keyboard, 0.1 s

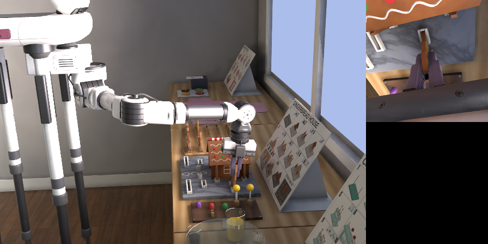R 157 656 1480, -13 99 0, 99 13 3, 7. Base. Camera 1529, -1 30 95, 100 4 0

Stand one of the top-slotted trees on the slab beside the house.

> f1 x3
